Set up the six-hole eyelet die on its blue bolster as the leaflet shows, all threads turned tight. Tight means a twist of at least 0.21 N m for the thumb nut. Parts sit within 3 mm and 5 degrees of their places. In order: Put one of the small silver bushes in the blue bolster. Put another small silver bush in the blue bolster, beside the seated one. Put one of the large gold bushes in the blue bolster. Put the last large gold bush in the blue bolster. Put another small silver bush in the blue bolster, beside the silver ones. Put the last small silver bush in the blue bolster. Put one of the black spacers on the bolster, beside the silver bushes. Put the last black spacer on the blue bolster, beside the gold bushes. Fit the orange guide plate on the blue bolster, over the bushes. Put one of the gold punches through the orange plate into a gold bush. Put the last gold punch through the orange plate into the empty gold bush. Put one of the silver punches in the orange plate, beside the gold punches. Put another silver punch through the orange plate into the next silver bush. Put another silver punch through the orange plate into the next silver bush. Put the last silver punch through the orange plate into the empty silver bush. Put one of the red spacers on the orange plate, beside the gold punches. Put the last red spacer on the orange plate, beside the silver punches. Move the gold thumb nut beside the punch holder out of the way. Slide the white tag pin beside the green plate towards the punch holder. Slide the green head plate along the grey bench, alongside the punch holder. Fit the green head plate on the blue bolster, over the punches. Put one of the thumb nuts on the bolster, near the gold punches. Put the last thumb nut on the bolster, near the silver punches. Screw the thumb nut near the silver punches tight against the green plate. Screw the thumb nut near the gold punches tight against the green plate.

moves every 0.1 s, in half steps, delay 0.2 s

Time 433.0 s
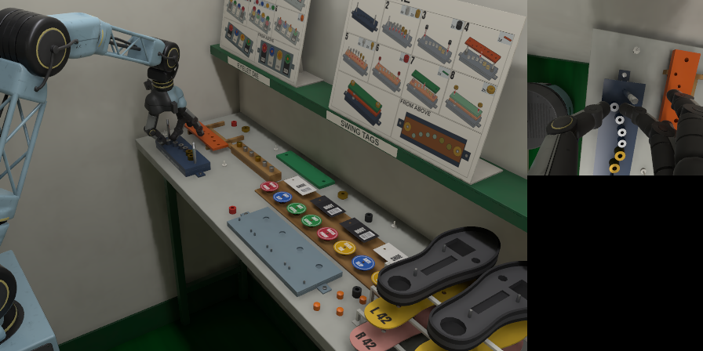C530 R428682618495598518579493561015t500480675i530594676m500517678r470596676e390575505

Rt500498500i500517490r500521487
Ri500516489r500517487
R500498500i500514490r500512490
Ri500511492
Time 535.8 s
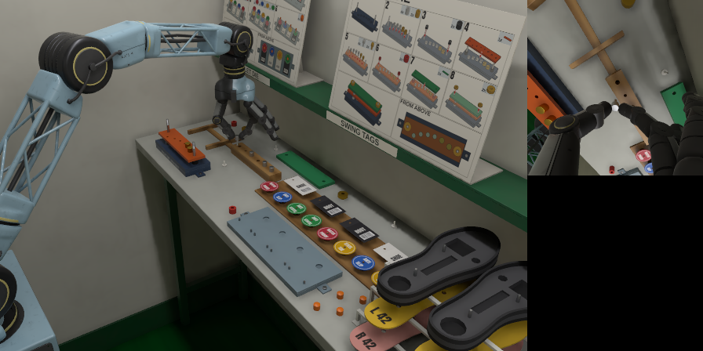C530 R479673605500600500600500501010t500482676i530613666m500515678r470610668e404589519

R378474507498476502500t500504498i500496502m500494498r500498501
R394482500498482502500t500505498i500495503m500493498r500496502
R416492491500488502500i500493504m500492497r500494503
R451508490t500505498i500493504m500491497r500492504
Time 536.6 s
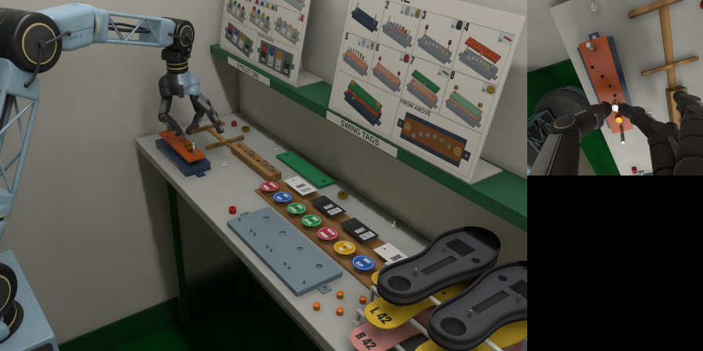C530 R443670605500600500597500522009t500483676i530601673m500515678r470601673e385575508

Ri500508496m500496498r500508496
Ri500508496r500507496
hold
Ri500504497r500504498
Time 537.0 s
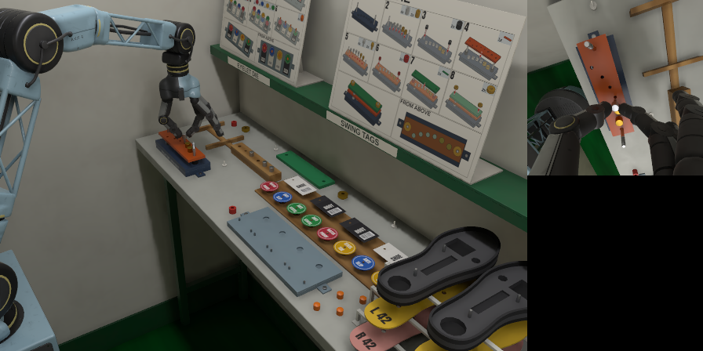C530 R442671605500600500597500522010t500483676i530603672m500515678r470603672e385575508

hold
hold
R499500504r500501499
R498502510i500501500r500502498
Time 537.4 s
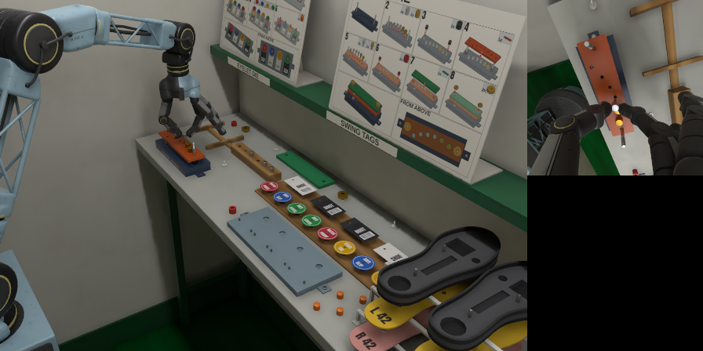C530 R442671605500600500597500522010t500483676i530609669m500515678r470610669e385575508

R498502510
R499502506r500500499
hold
R500502500
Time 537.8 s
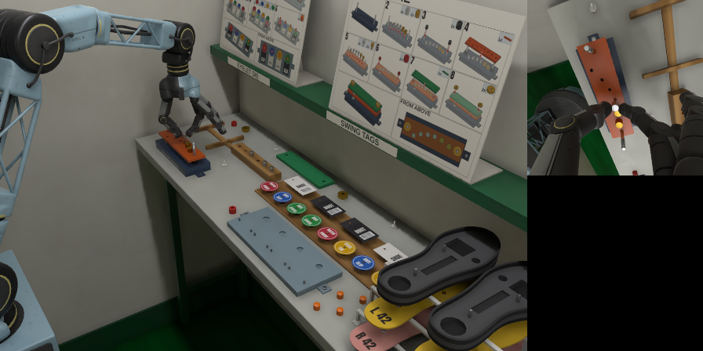C530 R442671606499600500598500522010t500483676i530610668m500515678r470611667e385576509

R500502498
R501504496
R501504496
R501504496
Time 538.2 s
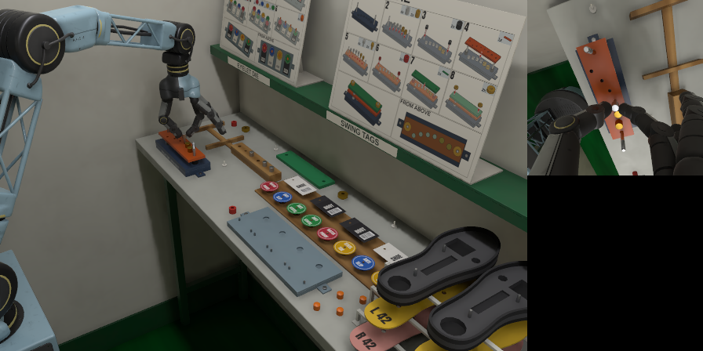C530 R442672606500600500597500522010t500483676i530610668m500515678r470610667e386576509

R500504498
R500504500
R500504500
hold
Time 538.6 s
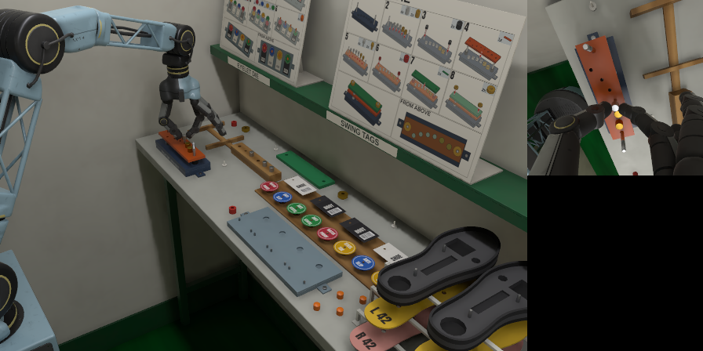C530 R442673606500600500597500522010t500483676i530610668m500515678r470610667e385576509

hold
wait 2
R500502500
R500506502
R500510502
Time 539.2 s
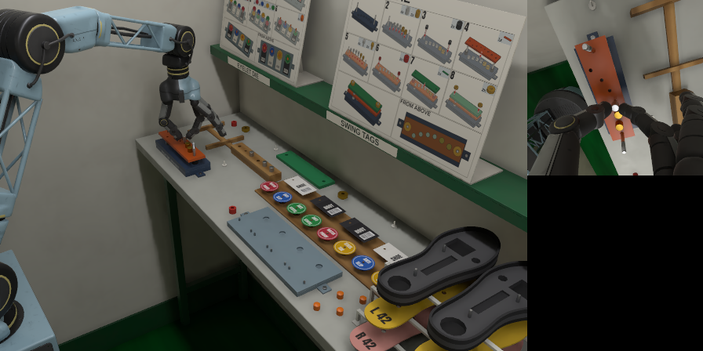C530 R442673606500600500598500522010t500483676i530610668m500515678r470610667e386576509

R500510500
R500508498
R500506498
R500506500
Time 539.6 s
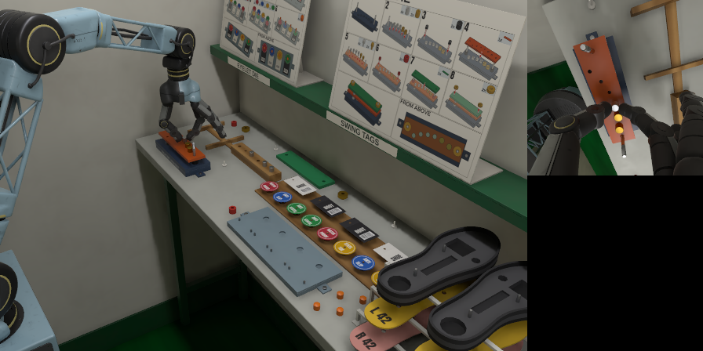C530 R442675606500600500598500522010t500483676i530610668m500515678r470610667e386576510

R500506500
R500504500
R500502500
hold
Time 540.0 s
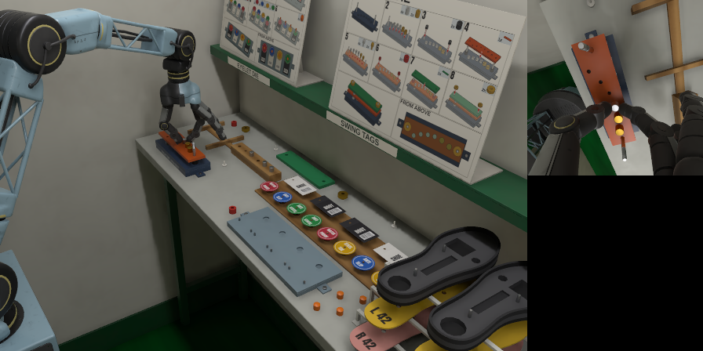C530 R442676606499600500598500522010t500483676i530610668m500515678r470610667e386577510

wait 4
Rt500501500m500498500
Rt500501500m500499500
Rt500499500m500501500
hold
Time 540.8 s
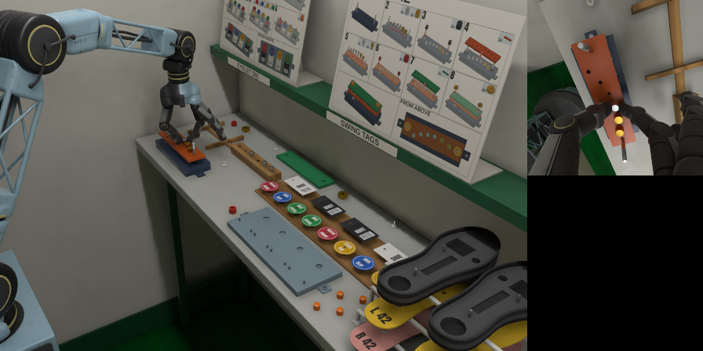C530 R442677606500600500598500522010t500482676i530610668m500516678r470610667e386577510

Rt500498500m500501500
Rt500498500m500501500
Rt500496500m500504500
Rt500495500m500503500
hold
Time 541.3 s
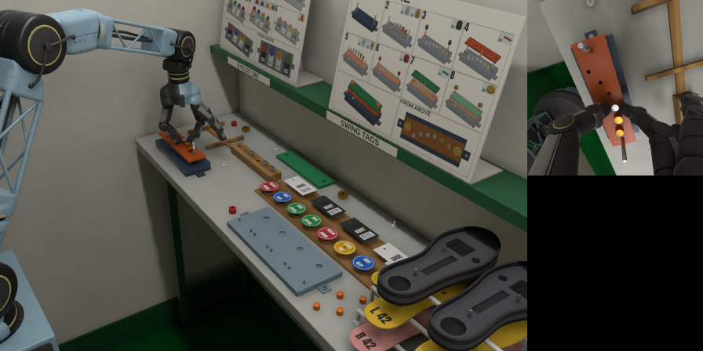C530 R442677606500600500598500522014t500481676i530610668m500517678r470610667e386577510

Rt500497500
hold
R500498500
hold
Rt500501500i500504497r500504498
R500498498i500509493r500509494
Ri500511492m500501500r500509493
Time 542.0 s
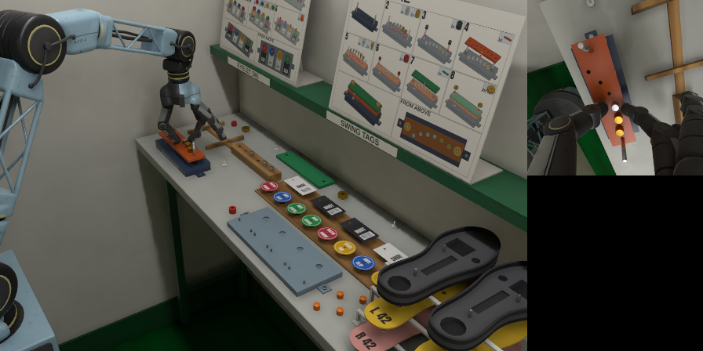C530 R442676606500600500598500522021t500476676i530610668m500520678r470610667e386577510

Ri500510493r500509493
R500500500i500506495r500507495
R500498500
R502482498i500502498
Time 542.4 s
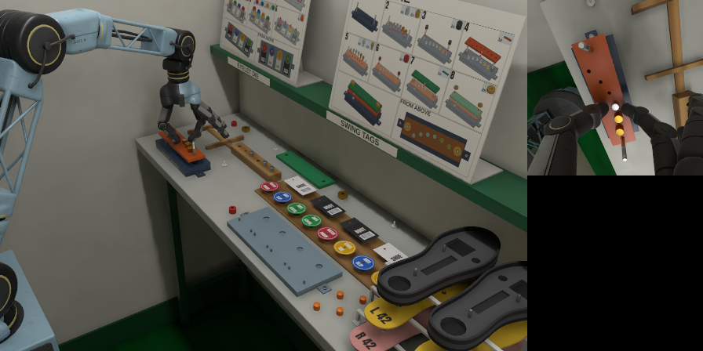C530 R442676606500600500598500522021t500477676i530622660m500521678r470620661e386577510

R509466494i500504496
R535458479500502500500
R566468467500506500500r500500499
R601492466500512500500i500505496
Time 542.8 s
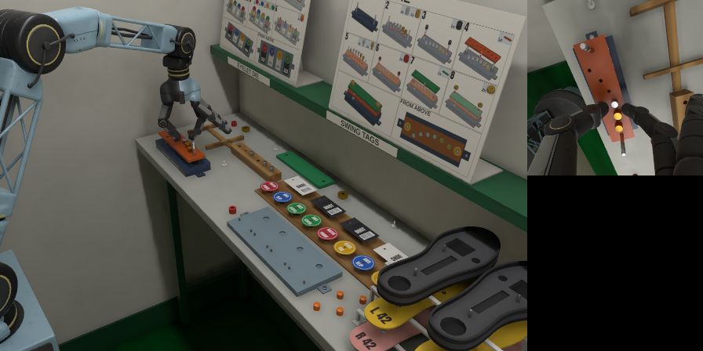C530 R443673606500600500597500522021t500477676i530621660m500521678r470624657e386576509

R622514474500518500500r500501499
R632530483500524500500i500503497
R629534488500526500500
R614532493500522500500
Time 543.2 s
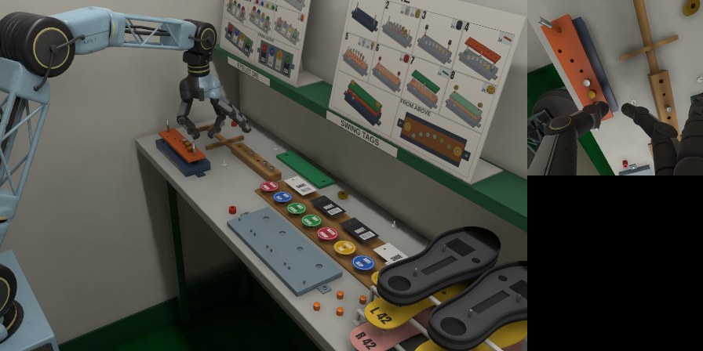C530 R461670600500600500599500515021t500477676i530624657m500521678r470624657e393578509

R598532500500516498500
R569524502500510498500
R544516505500506498500
R520506504
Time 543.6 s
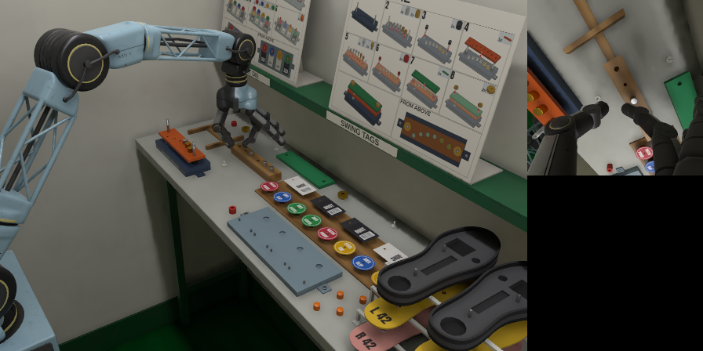C530 R482676598499600500600501500021t500477676i530625656m500521678r470625657e406589516

hold
R500500498
hold
R500500500
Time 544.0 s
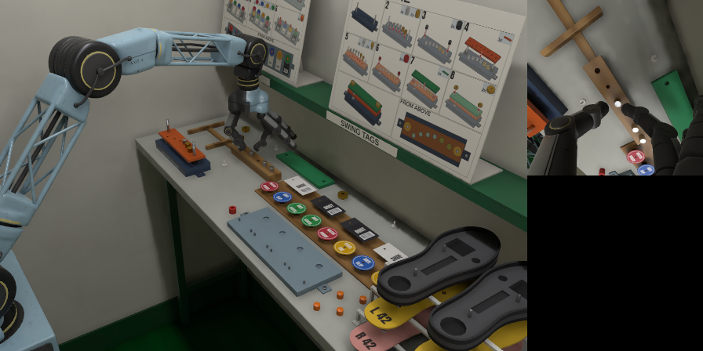C530 R491679598500600500600500497021t500477676i530625656m500521678r470625657e410592518

hold
hold
hold
R507502497
R511506496
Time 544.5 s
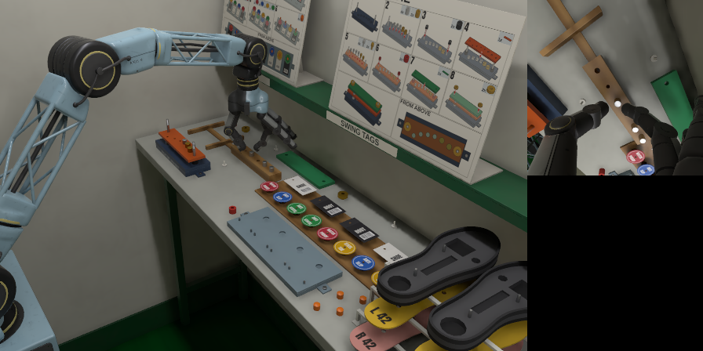C530 R491679598500600500600500497021t500477676i530625656m500521678r470625657e410592518

R511512498
R504516501
R500516500
R500514500
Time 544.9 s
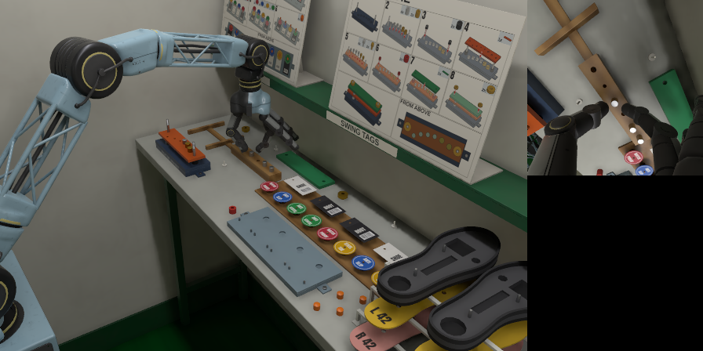C530 R492680598500600500600500497021t500477676i530625656m500521678r470625657e411593518

R500508500
R500506500
hold
hold
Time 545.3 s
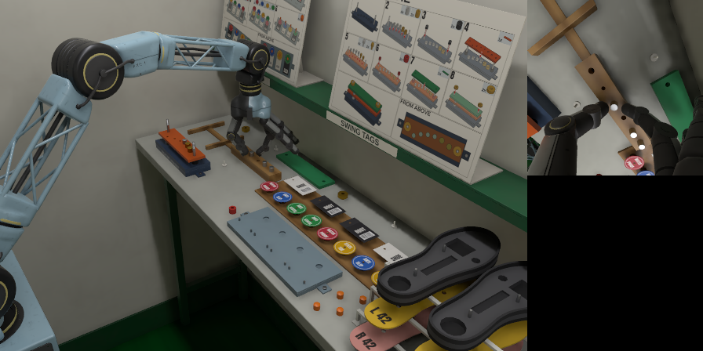C530 R492683598500600500600500497021t500477676i530625656m500521678r470625657e411593519

hold
Rt500503500m500496500
Rt500504500m500495500
Rm500495500
Rt500504500m500495500
Rt500504500m500495500
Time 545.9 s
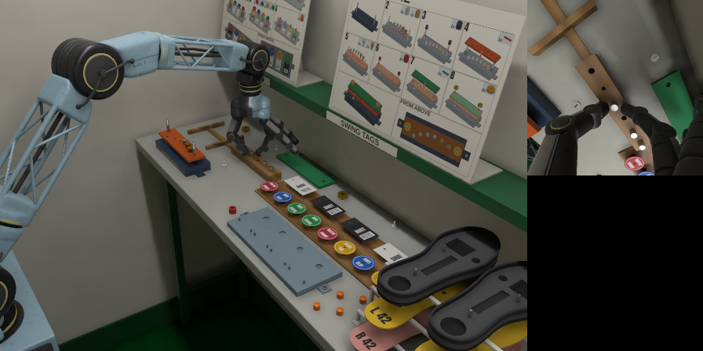C530 R492683598500600500600500497018t500478676i530625656m500519678r470625657e411593519

Rt500504500m500495500
Rt500501500i500499501m500497499
R500502500t500504498i500495504m500493496r500495504
Rt500505498i500493506m500491496r500493506
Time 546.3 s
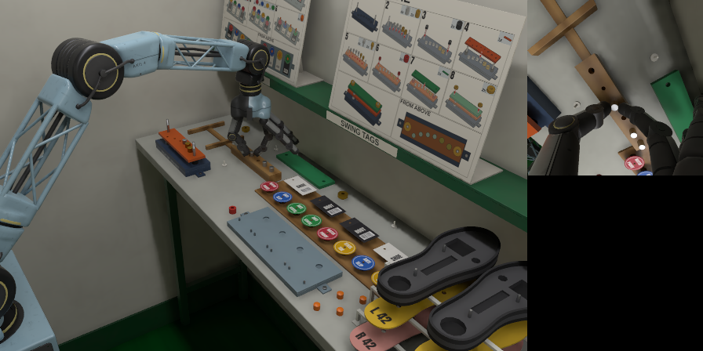C530 R492683598500600500600500497010t500481676i530625656m500515679r470625657e411593519

Ri500493506r500493506
Rt500506498i500492506m500491497r500492506
Ri500492506r500492506
Ri500492506r500492506
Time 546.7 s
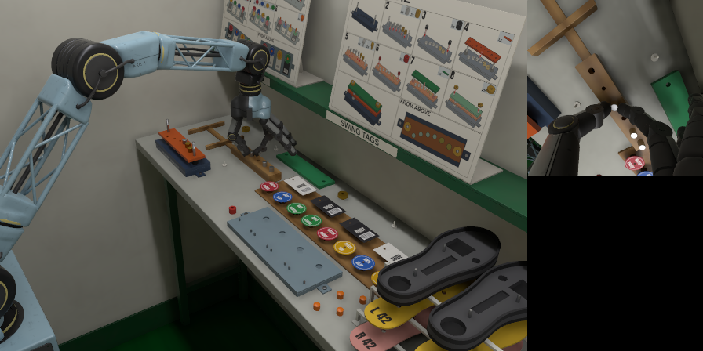C530 R492683598500600500600500497009t500481676i530618662m500514678r470618662e411593519

Ri500492505r500492505
Ri500492505r500492505
Ri500492505r500492505
Ri500492505r500492505
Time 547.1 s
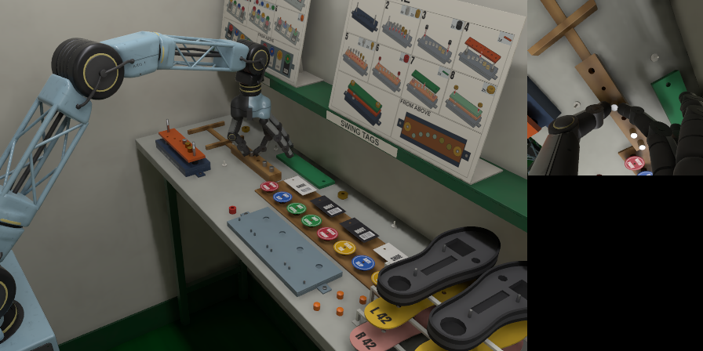C530 R492683598500600500600500497009t500482676i530608669m500513678r470608669e411593519

R500500500i500492504r500493504
R500498500
R500492500t500505498i500498501m500493497r500499500
R500482500t500503499i500502499m500496499r500501499
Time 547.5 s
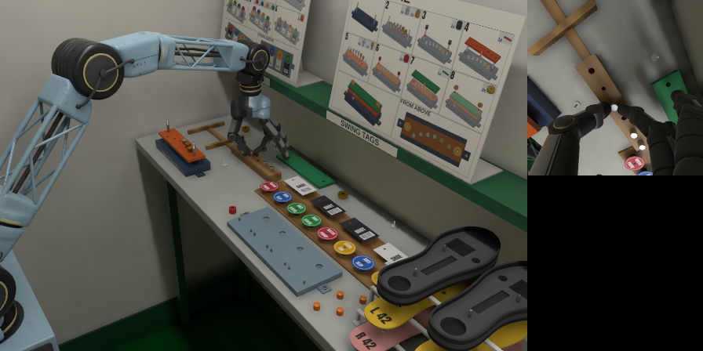C530 R492683598500600500600500497009t500482676i530600674m500513678r470600674e411593519

R500472498i500506496r500505497
R500466498i500508495r500508496
R496464497i500509495r500508495
R491466496
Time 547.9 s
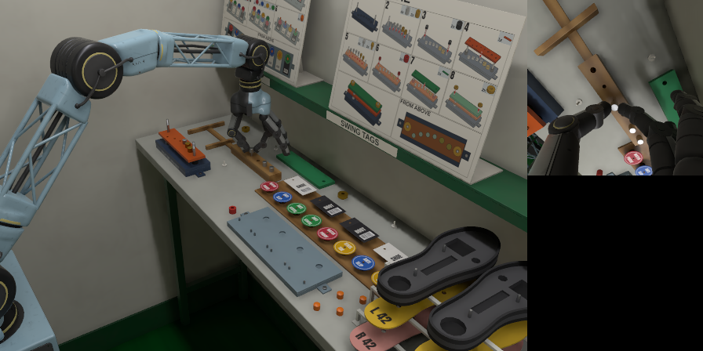C530 R492679598500600500600500497010t500482676i530601673m500514678r470601673e411593518

R474472499500496500500i500504498r500504497
R450480506500492500500
R423486519500484500500
R400486528498476500500
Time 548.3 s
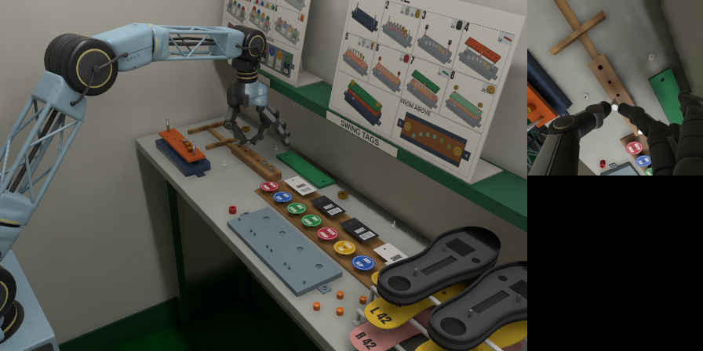C530 R490673598500600500600500497010t500482676i530609669m500514678r470608669e409590517

R386484536498470500500
R380482538500466502500i500501499r500501499
R380482538500466502500
R380482536500468502500
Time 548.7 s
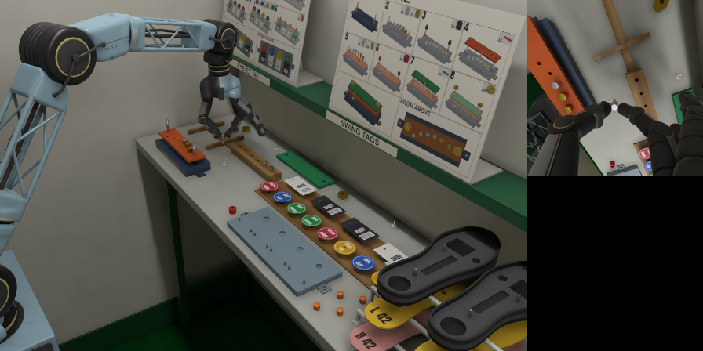C530 R471670603501600500599499513010t500482676i530609669m500514678r470609668e399584514

R388488526500474500500
R407500507500480500500
R435512497500488502500
R468524495
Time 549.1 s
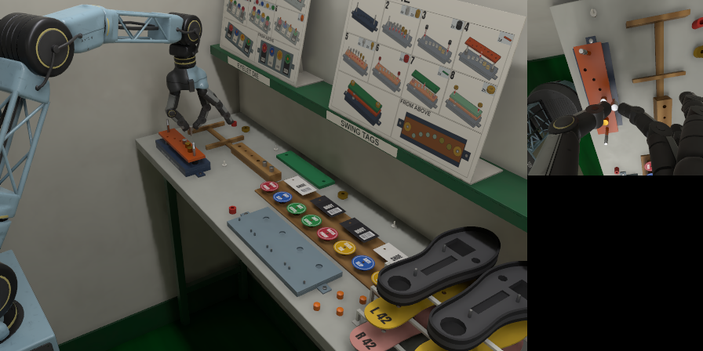C530 R445667610501600500593499536010t500482676i530610668m500514678r470610668e389579512

R494524499
hold
R500502498
hold
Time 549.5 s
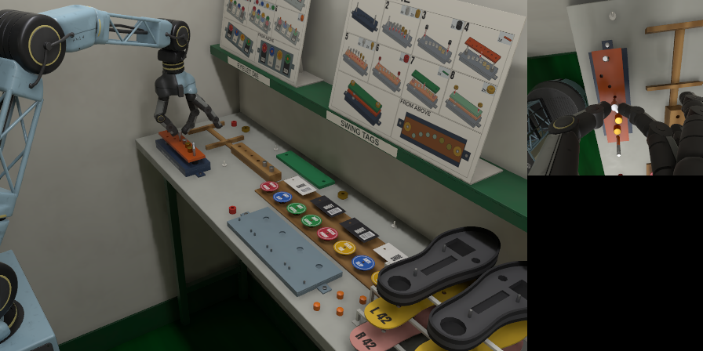C530 R439671610500600500592500539010t500482676i530610668m500514678r470610668e385577510

hold
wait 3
R499502506
R498504510
hold
